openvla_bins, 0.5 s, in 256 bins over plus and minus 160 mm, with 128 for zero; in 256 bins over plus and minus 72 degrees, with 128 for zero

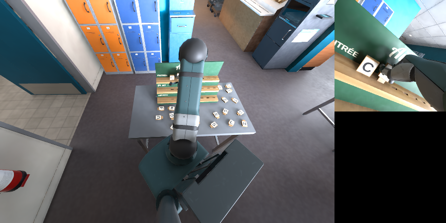R 110 -289 956, -2 1 100, 19 -98 2, 0, tips 53 60 110, 21 42 64, 4 49 118. Base. Head -38 58. Camera 828, 0 -54 -84

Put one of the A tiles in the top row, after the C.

127 133 130 142 133 122 0 128 128 128 128 128 128 128 128 128 128 128 128 128 128
